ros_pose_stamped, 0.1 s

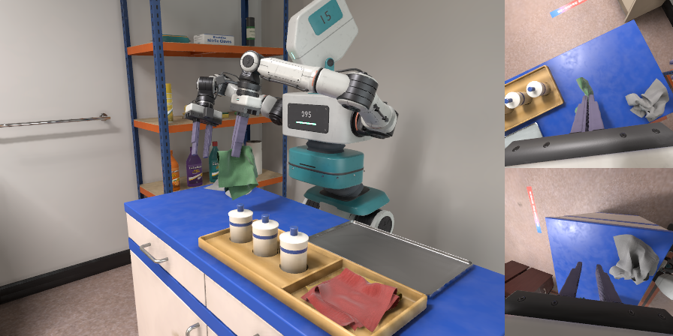R 483 -189 147, 32 30 -90, -95 8 -31, 34. L 511 68 192, 22 -7 -97, -29 -96 0, 2. Base. Camera 1114 934 404, -59 -77 -24, -79 61 -1
right_pose: {position: {x: 0.4831, y: -0.1889, z: 0.1469}, orientation: {x: -0.677, y: 0.701, z: -0.005, w: 0.225}}
right_gripper: {position: 0.0338}
left_pose: {position: {x: 0.5113, y: 0.0680, z: 0.1916}, orientation: {x: 0.982, y: -0.145, z: 0.116, w: 0.017}}
left_gripper: {position: 0.0025}
base: {forward: 0.0000, left: 0.0000, turn_left: 0.000}

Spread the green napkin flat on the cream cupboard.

right_pose: {position: {x: 0.4787, y: -0.1770, z: 0.1554}, orientation: {x: -0.669, y: 0.694, z: 0.041, w: 0.263}}
left_pose: {position: {x: 0.5011, y: 0.0737, z: 0.2022}, orientation: {x: 0.969, y: -0.218, z: 0.111, w: 0.023}}
left_gripper: {position: 0.0005}
base: {forward: 0.0001, left: 0.0000, turn_left: 0.000}
